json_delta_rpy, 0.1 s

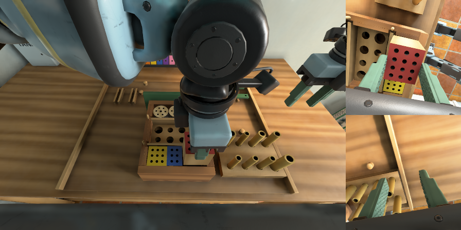R 448 -341 165, 0 0 -100, -2 -100 0, 49. L 328 -54 175, 0 -7 -100, -100 1 0, 50. Base. Head 0 53. Camera 197 0 437, 60 0 -80, 0 -100 0

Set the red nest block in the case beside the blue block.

{"left": {"position": {"x": 0.4, "y": -0.1, "z": -1.7}, "rotation": {"roll": 0.0, "pitch": 0.0, "yaw": -0.3}, "grip": 0.37}}
